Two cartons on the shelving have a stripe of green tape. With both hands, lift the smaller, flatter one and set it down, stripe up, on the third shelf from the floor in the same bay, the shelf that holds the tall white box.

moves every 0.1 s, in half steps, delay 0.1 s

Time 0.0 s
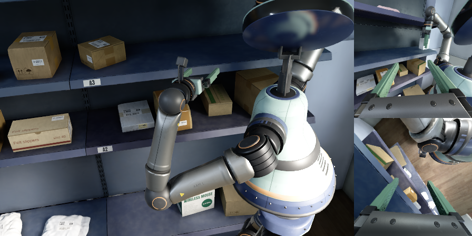C533 R576618556499600500453500412080e639592556 L515610485541506591591485461080e480675415

hold
R500504500 L500504500
R500514500e500514500 L500514500e500514500
R500528500e500530500 L500528500e499528502
R500542500e500542500 L500542500e500542500
R500552500e503546503 L500550500e504552498
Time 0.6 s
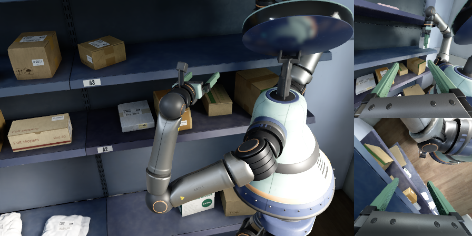C533 R576624556499600500453500412080e639598556 L515616485541506591591485461080e480681415

R500552500e503546503 L500550500e504552498
R500542500e500542500 L500542500e501542498
R500542500e500542500 L500544500e501544498
R500540500e500540500 L500542500e500540500
R500540500e500540500 L500540500e500540500
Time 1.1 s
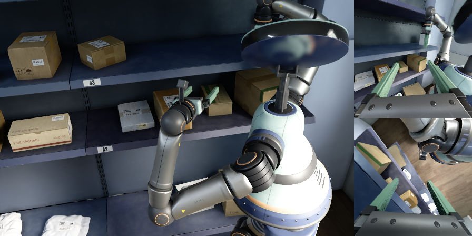C533 R576636556499600500453500412080e640607557 L515627485541506591591485460080e481692415

R500536500e498540499 L500536500e499536502
R500540500e500542500 L500540500e500540500
R500540500e500540500 L500542500e500540500
R500538500e500540500 L500540500e500538500
R500532500e497538497 L500532500e496532502
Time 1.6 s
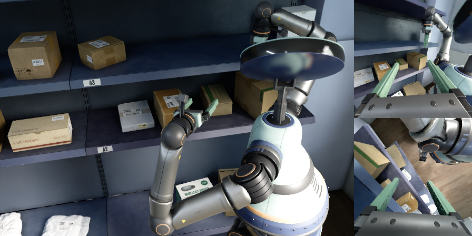C533 R576647556499600500453500412080e640618557 L515638485541506591591485461080e481703415

R500518500e495526496 L500518500e495516503
R500506500
L500500500
hold
hold
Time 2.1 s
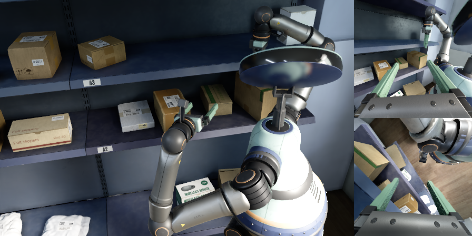C533 R576650556499600500453500412080e639624556 L515641485541506591591485461080e480707415

hold
R496514507498500506460e508518522 L490504500493502502460
R494528516494502513460 L477508499485504506460
R494542526489502522460 L466510500477506509460
R490548531486504530460 L459512497470510511460
R489548535483506533460 L453514494467512512460
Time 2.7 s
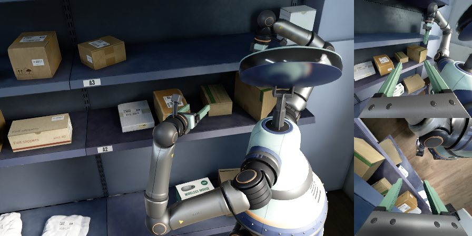C533 R574657560487599495453489413054e643631563 L510643485543520588590484459057e478702415

R492542538481508529460 L451516496468512510460
R499536533484506526460e519598549 L453518497470510509460
R507532526486506523500e517596535 L453518503471510504466e492452504
R514528517491508521500e523582514 L460520508474508500500e495458493
R518526507493508518500e538562485 L466524513478506498500e498470493
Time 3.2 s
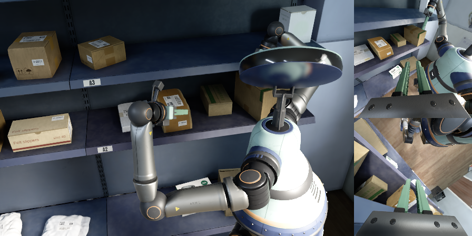C533 R574667568461590482454464419009e650658578 L497648485550547573586477455012e475688417

R520526498496506517500e551542457 L473526514480506496500e503476497
R518530497495508519500e562538437 L474530515481506495500e497478500
R513542500492512525500e564548423 L475536518478506492500e497478500
R503554505490514528500e559566419 L478544518475506490500e497478500
R489566517490514531500e539584434 L480548515475506487500e499484504
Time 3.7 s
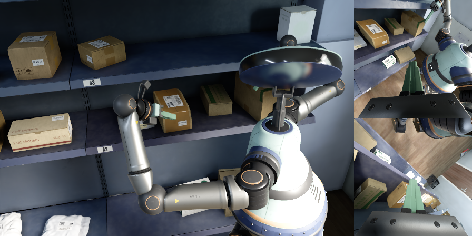C533 R578676568441579481456449426000e664672565 L489657489557558558582463456000e475681417

R473576527492514532500e517602457 L483548514476506485500e499488507
R456580534496514530500e500610474 L487550515477504484500e498490506
R446578541500516526500e490600484 L490554515478502482500e499502507
R439568551503516521500e488562493 L494554516483500480500
R438562563509516518500 L497556519487498479500
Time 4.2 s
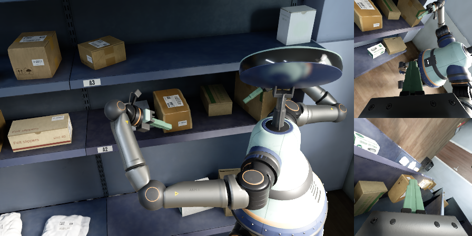C533 R567696577419558487464435433000e668698554 L485671493568559543573442463000e474678418

R443550578512518510500 L504554524489494478500
R450540591514520502500 L508552528492492478500
R458534603515520494500 L513552531498490477500
R464530606517520488500e472468562 L515552536499488476500
R470528605520520483500e472456562 L520552542500484474500
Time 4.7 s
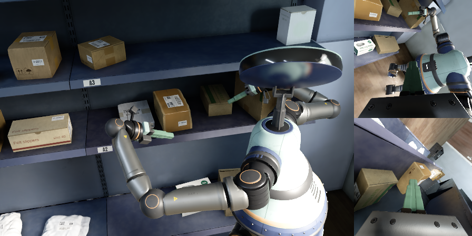C533 R554707600416554507456441432000e664698561 L487686500577547544561426472000e475689420

R478526601522522479500 L524554549502482476500
R490526588522522477500 L528552551501480477500
R500522572520524475500 L528550554499478479500
R510518563519524477500 L529548556501476480500
R519514555521524478500 L529546556500476482500
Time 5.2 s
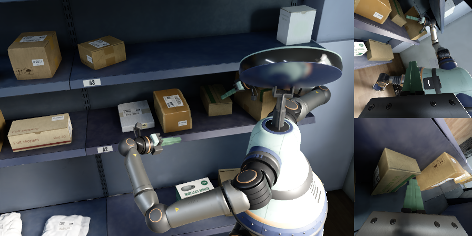C533 R550714623432565533434465433000e657688575 L495700514576530558547414482000e478703418

R524508549521524478500e483496517 L531544557500476482500
R527504546519526480500e483496517 L534546559501476483500
R531498544518526481500 L535544561501476483500
R534498541517526480500 L539542563501474483500
R535498539515528479500 L540538564501472483500
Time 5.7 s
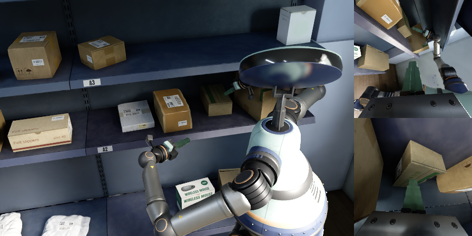C533 R557715635455568558416490446000e652685580 L504713530565517574535407491000e484716418

R535500537511526478500 L543536561504472483500
R527500527507520482500 L533526545503478487500
R517500517503514487500 L523516529502486491500
R509502508501506493500 L508506515501494496500
hold
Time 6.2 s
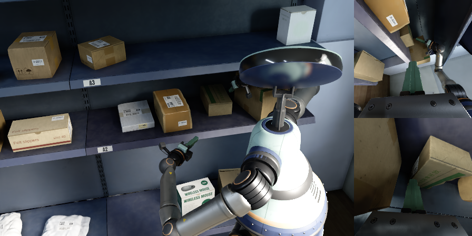C533 R564716643478569569408508463000e646682585 L513720543551508585525403494000e490725421

hold
hold
R502506520498504496500 L505502504501496498500
R504514545495508491500 L509504510501494496500
R506522568489514485500 L513506513501494496500
R507528579487518481500 L514506514502494494500
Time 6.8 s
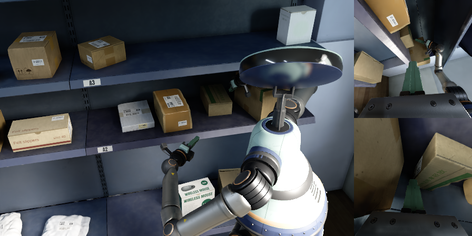C533 R565717648483571568407511465000e644682587 L514721544549507587524403494000e490726421

R506530575487520479500 L517508517502492494500
R504530563485522477500 L519508518501490493500
R504528548487520479500 L519506518501490493500
R502528538490516481500 L520508519502490494500
R503530531492514485500 L519508521504490493500
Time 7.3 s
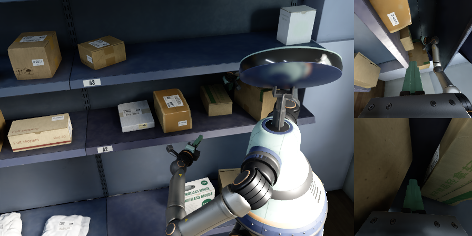C533 R567725666509580559405525480000e624679597 L519722548543503590519402494000e492728423

R499530523493512489500e450494510 L521510522502490491500e508510506
R488524505497506495500 L521510522502490491500
R478514489 L521508522502490491500
R472508474 L519510521501490493500
R466504466 L517508520502490494500
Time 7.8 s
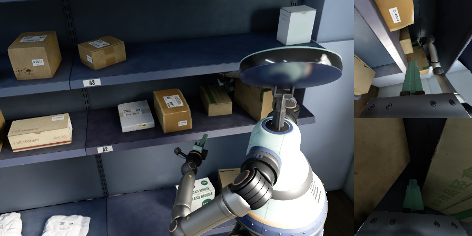C533 R565732670521582553406533487000e612679599 L525725554534497594512401493000e495731427

R465500463 L519508518502490494500
R464500462 L520508519501490493500
R465500463 L516508518501492493500
R465500463 L513508516502492494500
R470500470 L513508513501494496500
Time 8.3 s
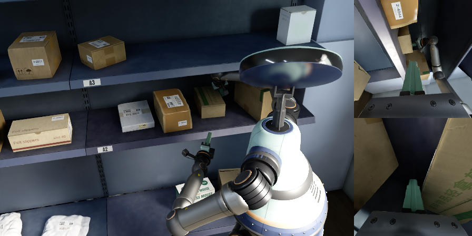C533 R556732660520582554406532486000e609679600 L530727559526494596507401492000e492728433

R479500478 L509506510500494497500
R489500488 L506504505
hold
hold
hold
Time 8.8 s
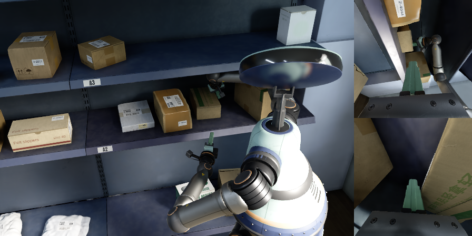C533 R551732655520582553406532486000e606679600 L532728561521493597505400491000e493727437

R501484508505498507500 L499500502500500497500
R500466518508498515500
R495452535513498521500 L503500503500500497500
R483448548515496526540 L503500503498498496500
R463458563515496528540 L505500504497498495500
R447470570515496528540 L506500505495498493500
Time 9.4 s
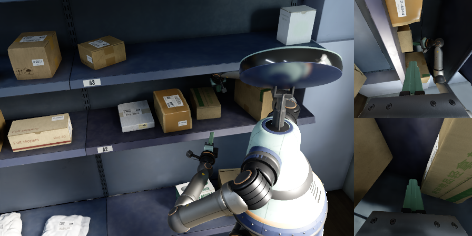C533 R549723662507579561403519486000e611678599 L532728562520493598502400492000e493727437

R429486558514496524540 L505502507496496492500
R417496540510496519540 L503502505495496491500
R421504517504498511500 L506502505495496491500
R432510503498498506500 L505500507495496491500
R457520498495500503500 L508502506493496489500
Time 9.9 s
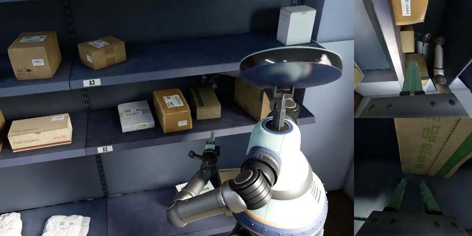C533 R529719675490573568401501485047e596678600 L534728564516496599494400497000e491724441

R477526496493500499500 L508502506495496488500
R493524496493500499500 L506502508495496488500
R498520493496500499500 L506504508493496486500
R503512490496500499500 L506502508492496488500
R504508483 L506504508493496489500
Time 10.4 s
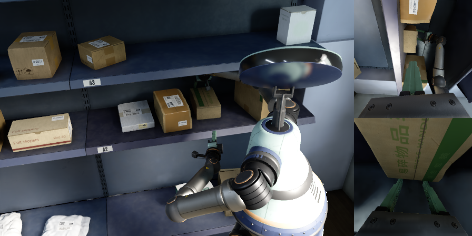C533 R525724674490576564401500485056e592679599 L536729565512500599483402502000e492722445

R509506474497500497500 L506502508493494489500
R511506462494502498500 L508502506495494488500
R512504451493502496500 L508502506493496489500
R514504439491502498500e530490501 L506504508493496489500
R516504433491502498500 L506502508495496491500
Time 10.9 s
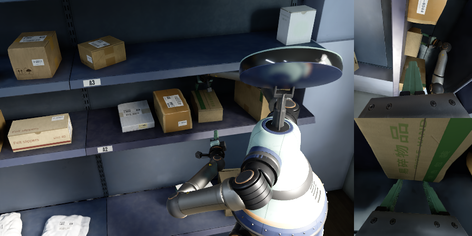C533 R527725665491579560401500486056e599678600 L537730567508505600472404507000e493722449

R516504427490502500500 L506502505495496491500
R516504425488504498500 L505502504496498492500
R517504426488504498500 L503502505496498492500
R516502433490502497500 L502502504495498493500
R514502439491502498500 L503500503497498495500
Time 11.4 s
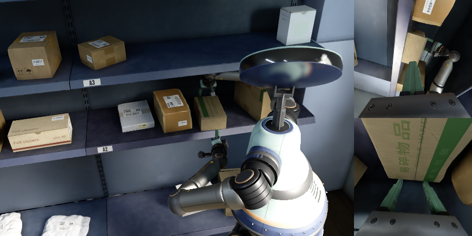C533 R531725647493583555401500488056e605678600 L539730569505508600465407509000e494722451

R510502454493502499500
R507502470 L502500501
R503502484
hold
R500500500498500499500
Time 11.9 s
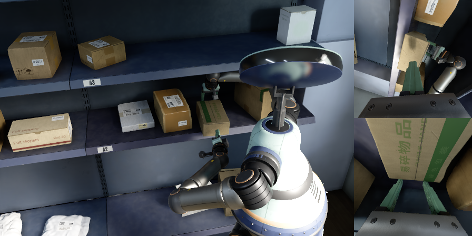C533 R533725636494586551401500489056e608678600 L539730569505509599463408510000e494722452

hold
hold
R496504505492498506500 L499500502498498496500
R494508511484494513500 L500500503499498492500
R492512509479490516500 L501500506499498489500
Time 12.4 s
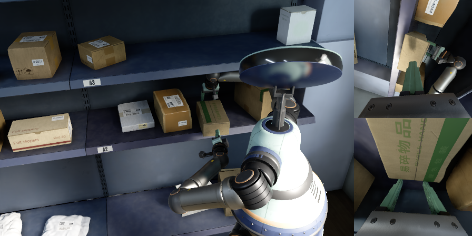C533 R533726636493587548401498489056e608678600 L539730569504510599462408511000e494722452

R490514502478490518500 L499500507499498489500
R490516500476490519500 L498500506499498489500
R488516498475492521500 L499500507498498490500
R487516497475492521500 L499500507498496490500
R487516494476494519500 L498500509499496489500
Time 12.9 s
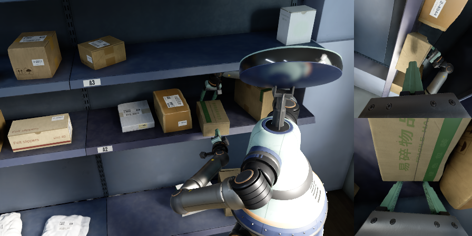C533 R530730637472593525404476483056e614679599 L539730571503511599452413511000e496723453

R487512494479494519500 L498500512499498489500
R488508493480496517500 L500500513498498490500
R493506486485498511500 L500500516498498493500
R497504482492498506500 L499498517
R500496484 L498492514
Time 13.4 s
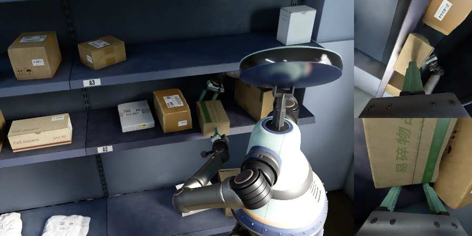C533 R528733635459591508409461485056e616681599 L539730574502512599444418511000e498724455

R502490488 L498486509
R500482487 L496478507
R499480489 L496476507503500500500e491482511
R499484489 L498478509e493484512
R499488489 L498482509e497488510
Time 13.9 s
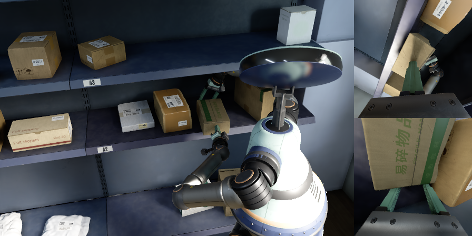C533 R528730634458590508410459486056e617680598 L539728575502512599444418511000e497721457

Le499492507
L496490507
hold
hold
R508500475500502500500 L497494495502504501500
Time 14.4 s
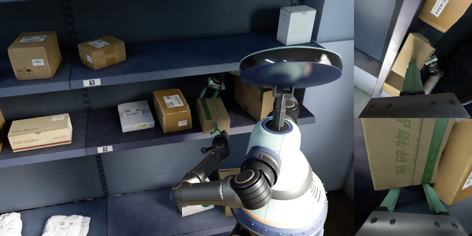C533 R528728634458590507410459486056e617680599 L539726575502512599444418511000e496720458

R519500458500508500500 L498494480502510501500
R531500435501514498500 L496494458502516501500
R536502413500518497500 L496494439503520500500
R530502398500520497500 L490492424504520501500
R522500389500518500500 L485490415504522501500
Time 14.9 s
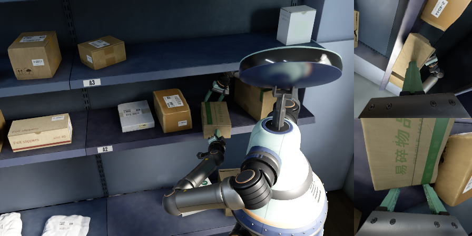C533 R535728622459590513409459498056e627680596 L538726562515513598445419519000e489718447

R509500386500516500500 L478490414503520503500
R496498385498514499500 L471490416503516503500
R482500387498512499500 L465492417504514501500
R471500390498508499500 L461492418504512501500
R460502394500506500500 L456494422503510503500
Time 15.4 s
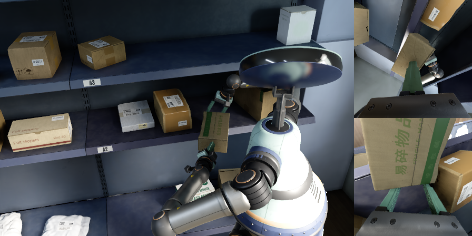C533 R534728593462590519410459512056e627680596 L527726534530512595449419527000e482711411

R452502398500504500500 L452496426503508503500
R441504402500502500500 L447498430
R430506406 L441502433503504500500
R421510414 L435504441
R416512420 L433506449503500500500
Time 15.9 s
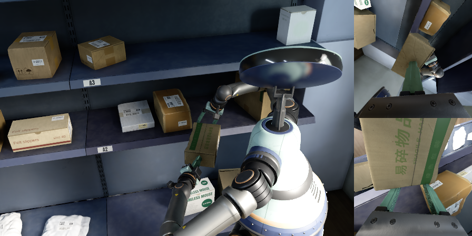C533 R521729573463590521410459514056e605681600 L512727514533513594450418529000e487705390

R411514426499496502500 L432508454503498503500
R406512432499494502500 L432508459504498501500
R403512438499494502500e392470467 L429508467503496500500
R402512442499494502500 L428508471503496500500
R398506444499492502500 L426504473503496503500
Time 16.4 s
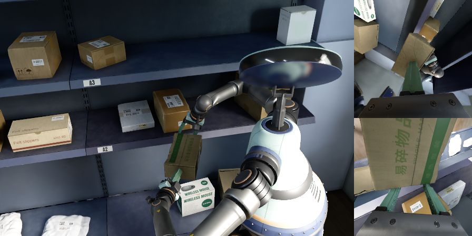C533 R497733559462591519409460511056e576682595 L490731500528513595448418526000e494701378

R400506445500492500500 L428500477503496500500
R398496447499492502500 L425492477503494500500
R401488444499492502500 L427484476503496500500
R405474442500494503500 L427470476502498501500
R411460442500496503500 L428456474502498501500
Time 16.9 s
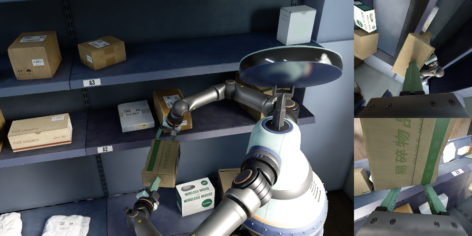C533 R471733549461591516408460505056e554681583 L468731489523513597447419523000e494699377

R422442441 L436440473
R436428442499498502500 L447428477
R450418451 L456416484504504501500
R464418459499502502500 L468416492
R479434469 L482430503502504501500
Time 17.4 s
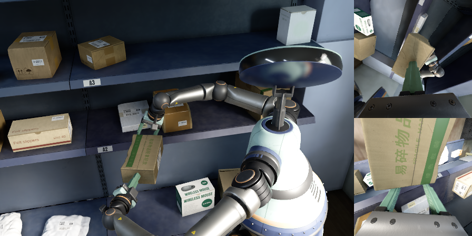C533 R453717540461591516409460504056e540673566 L451714480522512597447418522000e493694377

R489452475 L494450511502506501500
R495474481 L501470514
hold
R498496480
hold
hold
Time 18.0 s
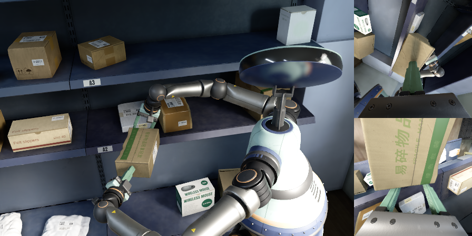C533 R451708539461591516409459506056e538668561 L449706479523513596447418523000e491691378

R500490482 L508488515
R500480482e496478489 L508476515e495484506
R500466482e496464489 L508464515e495470506
R500454482e495458488 L508452515e496464505
R500454482e495460488 L508452515e496466505
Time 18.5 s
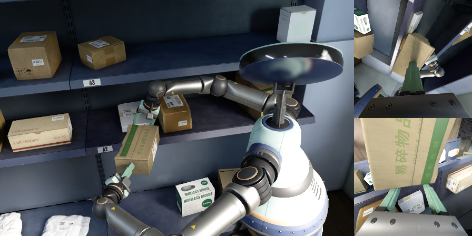C533 R451704539461591516409459505056e538664560 L449701479523513597447418523000e491688378

R500460482e495464488 L507456514e496468507
R501466480e495466491 L507462514e496472507
R500464482e495462491 L507460514e496468507
R500460482e495460491 L508458515e496464505
R500460482e495460488 L508456515e496464507
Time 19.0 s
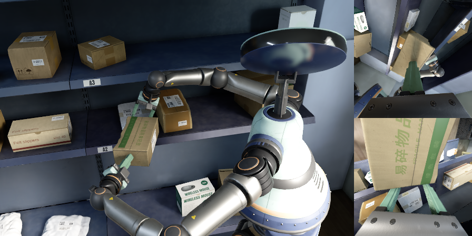C533 R451693539461591516409459506056e538654560 L448691479523513597447418523000e491678378

R500462482e495462488 L508458515e496466507
R498466480e495466491 L507462514e495470506
R500464482e495464491 L507462514e498470506
R501464480e495464491 L508462515e496468505
R500464482e495466491 L508462515e496470505
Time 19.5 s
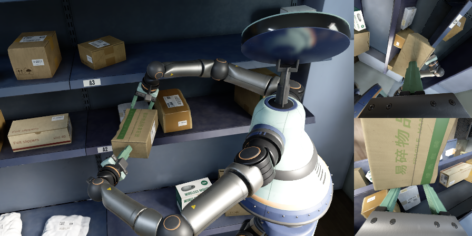C533 R451684539461591516409459506056e538645560 L448681479523513597447418523000e491669378

R500466482e495464491 L508462515e496470505
R500466482e495466491 L508464515e495470506
R500468482e495468491 L508464515e495470506
R500468482e495468491 L507462514e496472507
R501464480e495464491 L507460514e498470506
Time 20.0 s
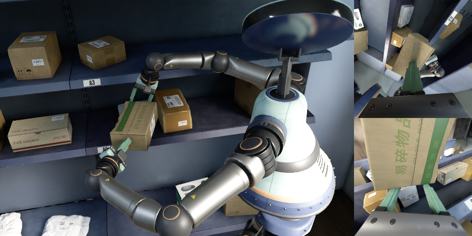C533 R451675539461591516409459506056e538636560 L448673479523513597447418523000e491660378

R501462480e495462491 L508460515e496468505
R500468482e495466491 L508466515e496470505
R498478480e494472492 L508474515e496474507
Le498484506
hold
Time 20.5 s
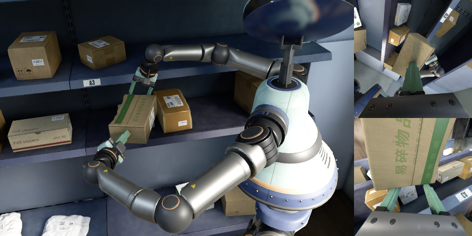C533 R451668539461591516409459506056e538628560 L448665479523513597447418523000e491652378

hold
hold
hold
R500480482502500501500 L506478518
R498462483 L502460520503504500500
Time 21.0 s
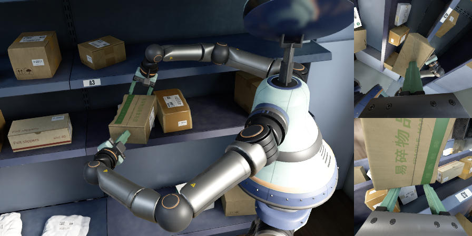C533 R451668539461591516409459506056e538627560 L448666479523513597447418523000e491651378

R500440490500502500500 L501436530503508500500
R503422500500504500500 L502420541
R508416515500504500500 L508412556502510501500
R514418530500504500500 L512414570502510501500
R519426547500506500500 L515422588503510500500
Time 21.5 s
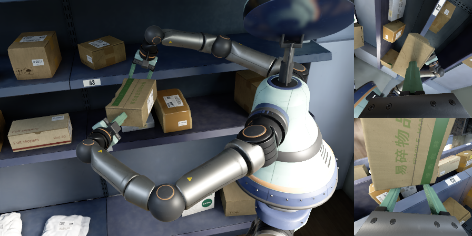C533 R452650546461590518409459510056e539619558 L447648486527513595448418525000e487647382

R522438558500506500500 L519434599503510500500
R523454566500504500500 L523450607503510500500
R522468570502502501500 L525464611502508501500
R521478575503502500500 L526476615502508501500
R521486575501502498500 L528484617503506500500
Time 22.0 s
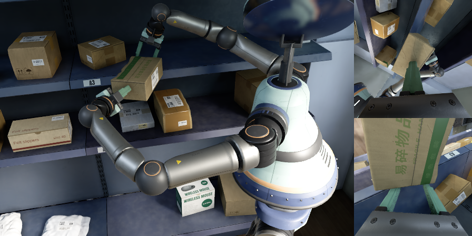C533 R459638568462590520410459515056e545613565 L450635509533513594450418529000e478643399

R524492574500502500500 L532490615503506500500
R525496573 L535494615503506500500
R527500574503500500500 L538496614503506500500
R528500573503500500500 L540496611
R532500571 L546496611503504500500
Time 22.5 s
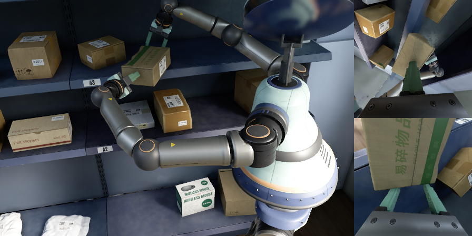C533 R467637595463591522411459519056e552614575 L456635535536512592451418530000e474642420

R538498570500498500500 L551496610
R542498569500498500500 L556496608500506500500
R543496564503498500500 L559494604
R547494562503498500500 L563494602503504500500
R548494561 L568492600503504500500
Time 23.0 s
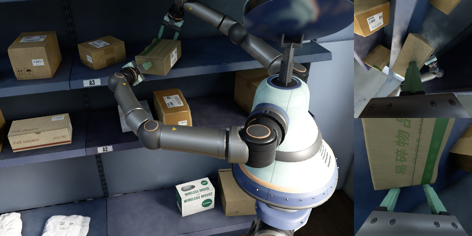C533 R480638619464590523412459522056e561615583 L467635560539513591452418532000e476641441

R551494558501496498500 L572492598
R552494553501496498500 L573492594501504498500
R551492545 L572494586
R548494540503496500500 L573494581503504500500
R543496533 L569496573
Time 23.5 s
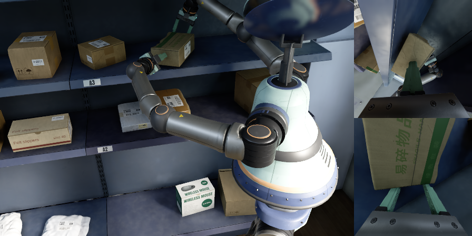C533 R497637639465591524412459525056e570616588 L481635581541513590453418533000e484639460

R536500525 L564498564
R524506512 L554506550
R512512502 L543514539
R500514490500492500500 L531514528501502498500
R491510482 L522510521
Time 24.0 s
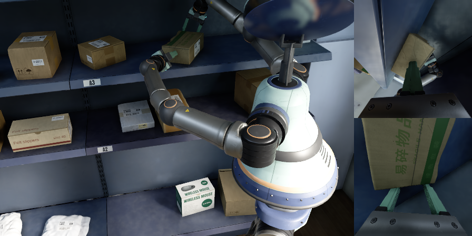C533 R508641649465590525413459526056e577617592 L492638591541513590453418533000e490640469

R487504479501492498500
hold
R485504480
hold
R487504481 L517504517
R489504491507492495500 L515504510
R492504501512492495500 L511504499
